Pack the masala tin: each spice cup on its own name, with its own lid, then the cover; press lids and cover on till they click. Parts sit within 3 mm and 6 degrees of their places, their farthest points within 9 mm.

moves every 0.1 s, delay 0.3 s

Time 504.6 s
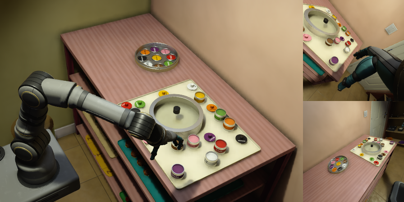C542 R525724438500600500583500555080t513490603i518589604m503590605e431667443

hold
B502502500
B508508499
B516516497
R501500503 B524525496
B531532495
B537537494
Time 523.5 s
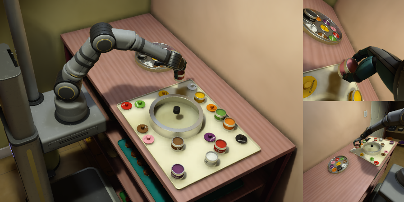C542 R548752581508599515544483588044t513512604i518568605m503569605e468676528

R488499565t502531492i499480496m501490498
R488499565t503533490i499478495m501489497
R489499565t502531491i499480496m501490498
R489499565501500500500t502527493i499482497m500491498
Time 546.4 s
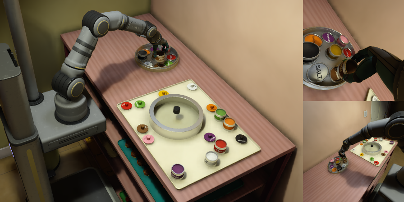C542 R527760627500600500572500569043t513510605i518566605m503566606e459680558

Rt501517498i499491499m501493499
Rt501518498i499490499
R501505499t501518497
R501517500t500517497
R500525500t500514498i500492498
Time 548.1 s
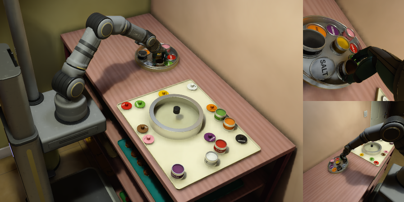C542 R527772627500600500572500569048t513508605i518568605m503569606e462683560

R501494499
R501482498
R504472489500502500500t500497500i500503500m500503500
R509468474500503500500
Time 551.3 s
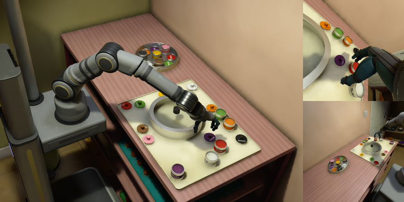C542 R570758493499600500595501530062t512502605i518577605m503577605e477686509

R509515476
hold
R502502496500501499500
hold
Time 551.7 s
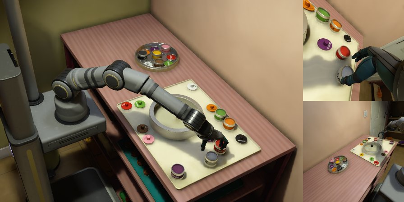C542 R576764475499600500597501524062t512502605i518577605m503577605e484699501

hold
R500500501
R499504501
R499511502
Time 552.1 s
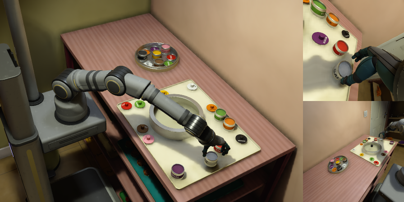C542 R577766472500600500597500523062t512502605i518577605m503577605e485702499

R499515502t500505500i499495500m500494500
R499515502t500510500i499489500m500489500
R499510501500499500500t500506500i500496500m500498500
Rt502524497i500485499m500493499
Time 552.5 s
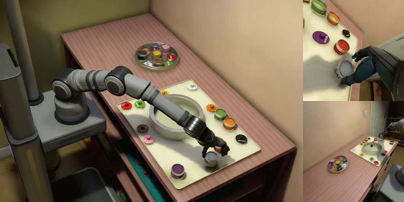C542 R577768473500600500597500523062t512502605i518577605m503577605e485702499

Rt504541487i500474494m501487497
Rt506552474i499463487m501480494
Rt505548477i498464487m501482495
Rt505544480i498466489m500481495
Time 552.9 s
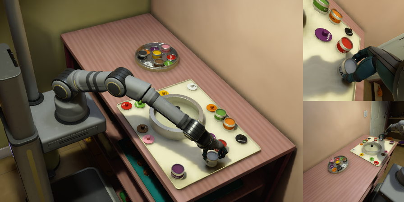C542 R576772473500600500597500524043t513512605i518569606m503568605e485703498

R501495501t505538485i495472492m500483496
R500487501t508531490i491478494m500486497
R499473504t509524494i491483496m501489498
R496461509500499500500t508517497i495488498m502492499
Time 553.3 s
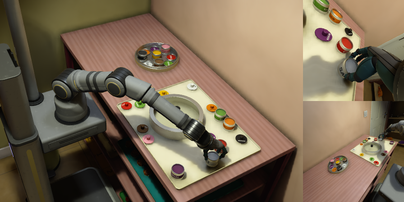C542 R576772473500600500597500524039t508514604i527564605m503568605e485703498

R491455520500498500500t504511499i497492499m502496500
R485457534500497500500t500508499i498494500m502497500
R479465546500497500500t498507499i499496500m501498500
R476476555500496501500t498506499i500497499
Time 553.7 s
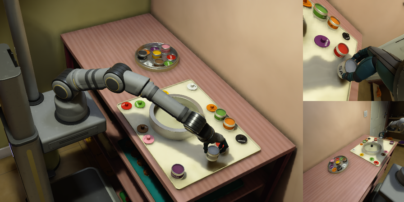C542 R576762475500600500597500525042t516511605i518566605m503567605e484699500

R474485558500496501500t498507499i500496499
R473493560500496501500t499513499i500493499m500496499
R473497560500496500500t500520497i500488499m500493499
R473499561500496500500t502528494i500482497m500490498
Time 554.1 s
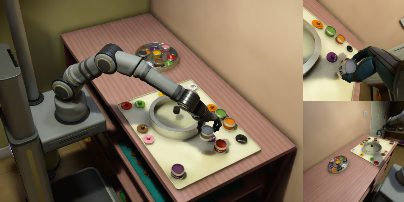C542 R569750491500600500596500528044t515510605i517567605m504567606e476685508

R473499560500496501500t501526494i500483497
R473500560500496501500t501522496i499486498m500491498
R473500560500496501500t500518497i499489498m501493498
R473500560500496500500t500514498i499492499m501495499
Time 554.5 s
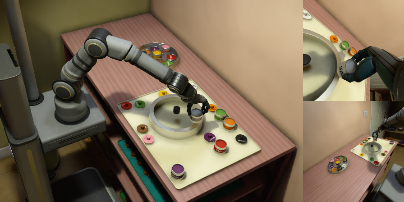C542 R560749514500600500594500533042t514512605i518566605m503567606e466675517

R473499560500496500500t500510499i500494499m501496499
R474499560501496500500t499508499i500495499m500497499
R474499560501496501500t499508499i500496499
R474500560500496501500t500512498i500493499m500495499
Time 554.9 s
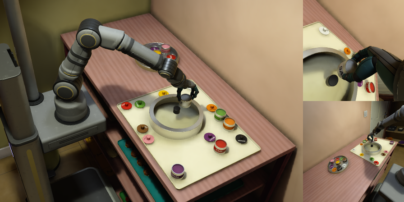C542 R551749536500600499593500538043t514511605i518566605m504567606e458670524

R473500560500497501500t501518497i499489499m500493499
R473499560500496500500t502526495i499484498m500490498
R473499560501496500500t502526494i499484497
R473500559501496500500t501523495i500486497m500491498
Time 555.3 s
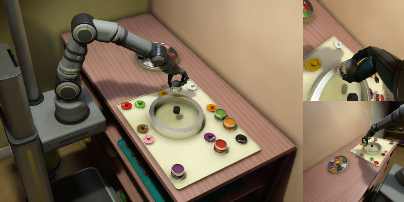C542 R542749558500600499591501542043t513511604i518567605m504568605e452668529

R473500559501497500500t501519496i500488498m501492498
R474499560500497500500t501515498i500491499m501494499
R474499560500496500500t500512499i499493500m500495499
R474500560500496501500t500510499i499495499m500496499
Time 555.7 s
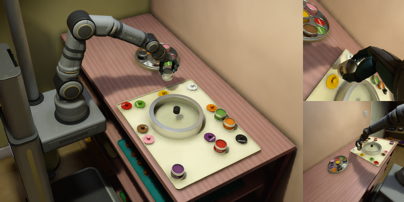C542 R533749580500600500589500546042t513512604i518566605m503567605e449667533

R473502560501496501500t500508499i499495499
R473505559501497500500t500510499
R474511557501497500500t501514498i500492499m500495499
R476517554500497500500t501521496i500488498m500493498
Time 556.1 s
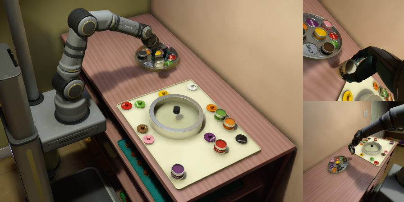C542 R524749602499600499586501550043t513511605i518566605m504567605e449668540

R480522546500497500500t501524495i500486498m500492498
R484523536501497500500t501523496
R490518522501498500500t501520496i499488498
R495510510t501517498i499490499m501493499
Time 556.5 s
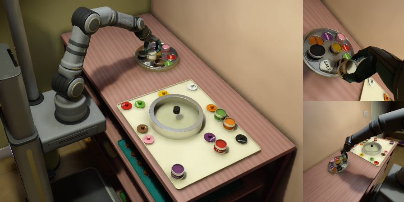C542 R516754623499600499584501554043t513511604i518566605m503567605e451672550

R499503503t501514498i499492499m501494499
Rt500512499i500493499m501495499
Rt500510499i500494499m500495499
hold
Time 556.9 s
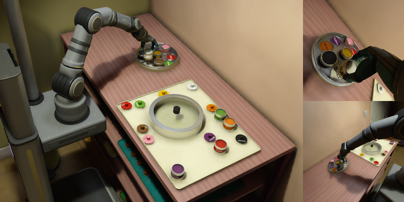C542 R512760631499600500583501555043t513511605i518566605m504567605e451676557

Rt501515498i499493499m500494499
R501501499t501519497i499490499m500493499
R501510499499500500500t502520497i499489499
R500521499
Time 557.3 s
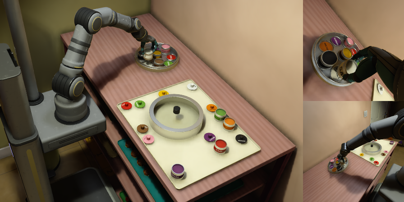C542 R512760631499600500583500556043t513511605i518566605m504567605e451677558

R500525500499500499500t501517497
R500523500t501515497i500490498
R501517499t500514498i500491499
R500512499t500510499i500494499m500495499
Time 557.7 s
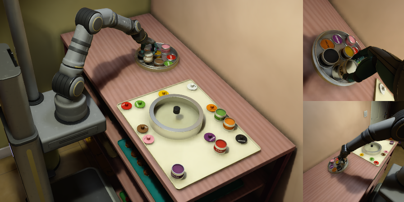C542 R512764631500600499583501555043t513512605i518566606m503568606e452678559

R501507499t500504500i500498500m500499500
R500504500t500501500i500501500m500501500
Rt500499500i500502500m500502500
Rt500499500i500502500m500502500
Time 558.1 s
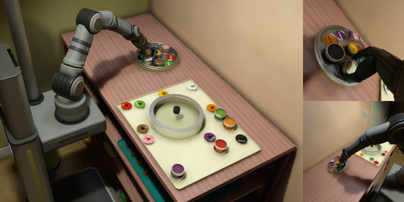C542 R512771631500600499583500555043t513511605i518566605m503567606e452680563

R501500499t500498500i499503500m500503500
Rt500495500i500506500m500505500
Rt500495500i500505500
hold
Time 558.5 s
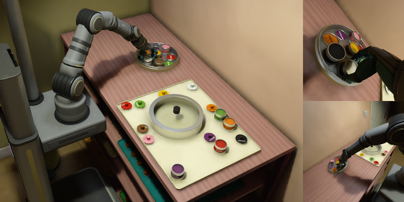C542 R512771631500600499583500556048t513509605i518568605m503570606e452681563

R501498499t500499500
R503489496500501500500
R508479491500502500500t500498500i500503500m500503500
R519477479500505500500
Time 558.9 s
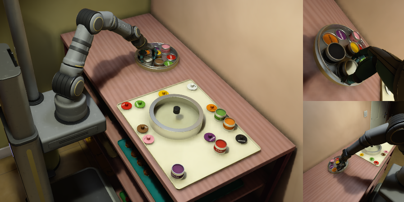C542 R512771631500600499583500556057t513504605i518574605m503574606e452681563

R532481466500508501500
R541488456500509501500
R545493452500510500500
R546497451500510500500
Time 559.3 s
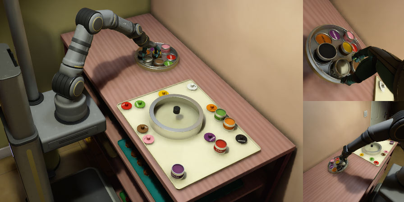C542 R516765627500600499585500552061t513503605i518576606m503576606e452678560

R546499451500511500500
R546499451500511500500
R546499450500511500500
R546500450500511500500
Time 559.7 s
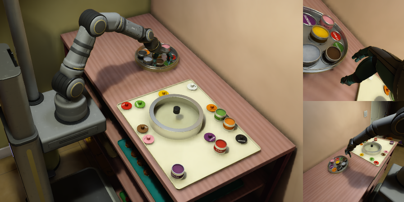C542 R531763609500600499591501541061t513502605i518576606m503577606e457676553

R546500451500510500500
R545500451500510499500
R546499451500510499500
R545499451500511499500
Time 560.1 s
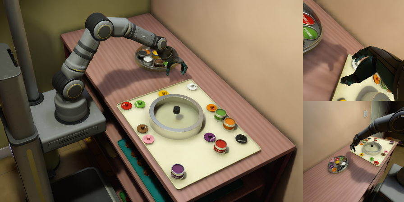C542 R547763591499600499596501528061t513502605i518576606m503577606e463677548

R546500451500511500500
R545500451500511500500
R546500451500510500500
R545500451500510499500
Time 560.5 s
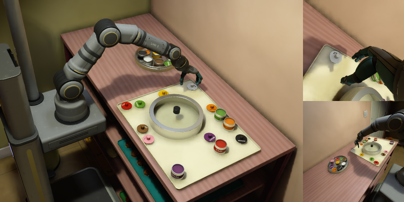C542 R563763573500600499599501516061t513502605i518576606m503577606e471680543

R545501451500510499500
R544503452500511499500
R542505455500510499500
R535507462500508500500
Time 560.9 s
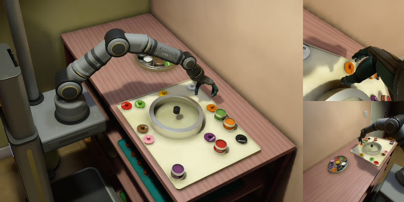C542 R579763554499600499600501503061t513502605i518576605m503577606e480687537

R527507471500506500500
R516505483500504499500
hold
R502500498
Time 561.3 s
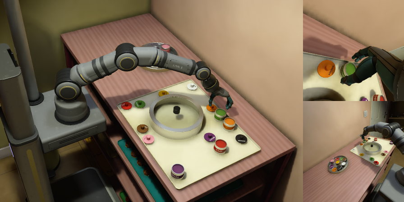C542 R593765538499600499600501491061t513502605i518576605m503577606e489699532

hold
hold
R500499500
hold
hold
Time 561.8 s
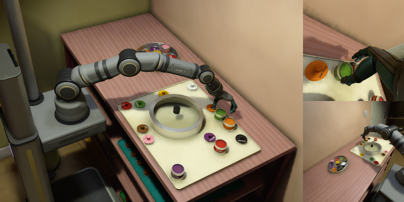C542 R595766535500600499599500489061t513502605i518576606m503577606e492705531

R500499501
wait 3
R498507500
R497514499t500502500i500498500m500497500
R497516499t500508500i500492500m500492500
R498513499t500505500i500497500m500499499
Rt501523497i499486499m500493499
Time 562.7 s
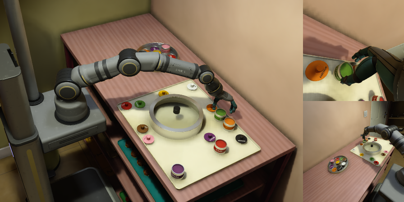C542 R595767535500600499599500489061t513502605i518576605m503577606e492705531

R500503500t500502500i500497500m500496500
Rt500496500i500501500m500495500
Rt500513498i500491499
Rt503536489i499476495m501489497
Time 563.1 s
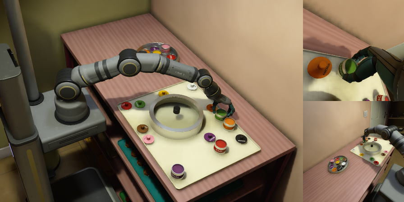C542 R594771535500600499599500489044t513513604i518569605m503570605e492705531

R500499500t506551475i499465488m501482495
R500492500t506548477
R499483502t504541483i500471492m500485496
R494472510t503535488i501476494m501489497
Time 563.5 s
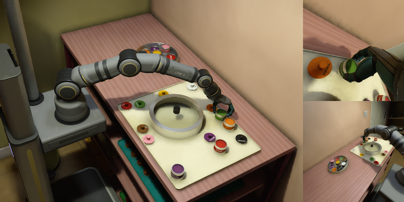C542 R594771535500600499599500489042t513513604i517568605m503568605e492705531

R488466520t501527492i501481496m501491498
R479469534500500501500t500520496i500486498m501494499
R473476544t499511498i500492499m501497500
R469485551t500508499i500494500m500498500
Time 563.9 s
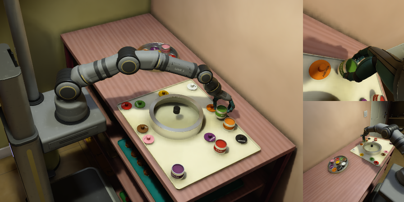C542 R594765537500600499599500489042t514514604i517568605m503569605e491703531

R468491553t500506499i500496500m500499500
R468496554t501504500i500497500m500499500
R468498554t501509499i500494499m500496499
R468499554t502518497i499488499m500493499
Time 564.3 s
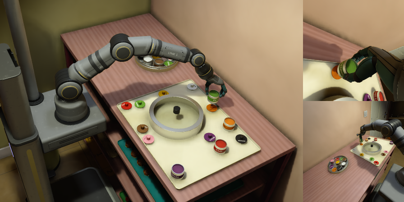C542 R585757554499600499599500489044t512512604i518568605m503569605e484693539

R467499554t503530492i499480496m500489498
R467499554t503534489i499478495m501488497
R467500554t503532490m501488497
R468500554t502528493i499481497m501489498
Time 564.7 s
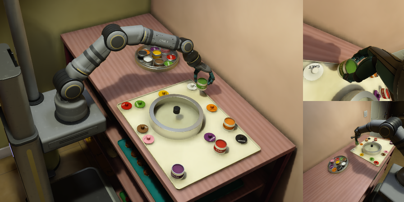C542 R574756574499600499599500489043t513512604i518568605m503569605e477688549

R468500554t502521496i499485498m500493499
R468499554t501516497i499489498m500495499
R468499554t501512498i499492499m500496499
R468500553t501509499i500494500m500497500
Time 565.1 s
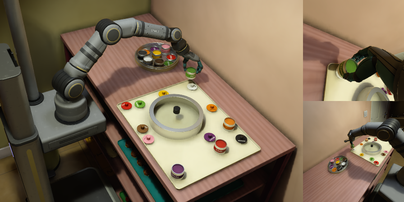C542 R562756594499600499599500489042t513513605i518567605m503568605e470688557

R468501553t501507500i500495500
R469504551t501510499i500493499m500496499
R471505549t501516497i499489498m501494498
R476506541t502525494i499484497m501491498
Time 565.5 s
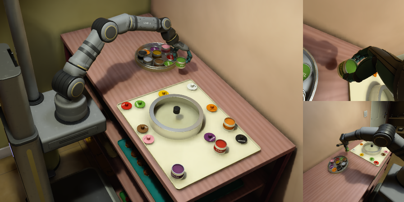C542 R551757614499600499599500489044t513512605i518568606m503569605e466691566

R481506531t502528493i499483497m501491498
R489504517t502527493
R495502507t501524495i499485498
Rt501520496i499487498m500494499
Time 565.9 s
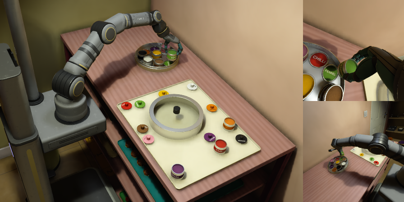C542 R542758631499600499599500489042t513513605i518567605m503568605e463699574

Rt501516497i500490498m500495499
Rt500512498i500492499m500497500
Rt500509499i500494500
hold
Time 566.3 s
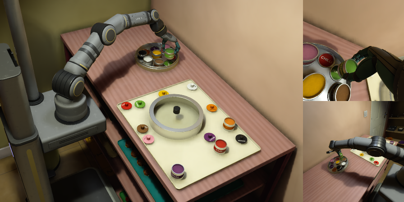C542 R540760635499600499599500489043t513513605i518567605m503568605e463702576

R501499499t501514498i499491499m500494499
R502499498t501521496i499486498m500492499
Rt502524495i499485497m500491498
Rt502523495m501492498
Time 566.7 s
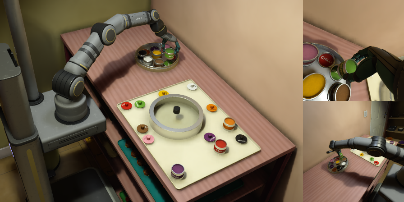C542 R540760635499600499599500489044t513512605i518568606m503569605e463702576

Rt501520496i499487498m501493498
Rt501518497i500489499m501494499
Rt501517497i500490499m500495499
R500505500t501515498i500491499
